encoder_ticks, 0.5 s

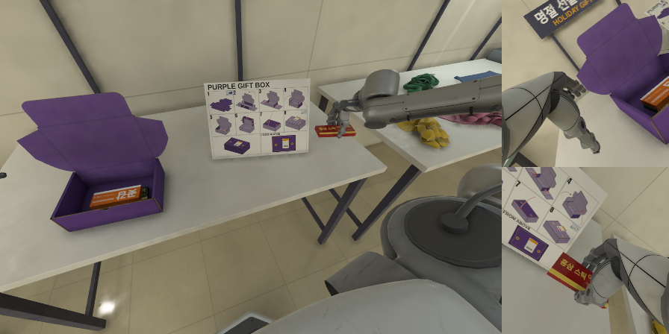R joints 65 110 -93 118 51 -36 73, 527 -604 952, 1 -1 -100, 93 -37 1, 49, tips 13 16 134, 25 81 135, 7 82 135, -11 82 131. L joints 17 68 -14 109 67 -32 5, 685 416 970, 45 -22 -87, -78 37 -50, 104, tips 9 11 133, 25 -113 135, 6 -113 136, -12 -113 132. Torso joints 686. Base. Head -27 46. Camera 125 -38 1386, 62 -32 -72, -46 -89 0
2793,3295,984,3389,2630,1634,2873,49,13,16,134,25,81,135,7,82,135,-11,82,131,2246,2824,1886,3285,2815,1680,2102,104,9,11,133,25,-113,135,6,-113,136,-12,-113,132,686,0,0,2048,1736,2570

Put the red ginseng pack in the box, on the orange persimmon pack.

2833,3214,992,3560,2516,1449,3070,35,13,30,132,25,73,134,7,79,134,-11,80,131,2245,2823,1885,3284,2814,1681,2101,104,8,11,133,25,-112,135,7,-113,135,-12,-113,132,687,0,0,2048,1737,2570
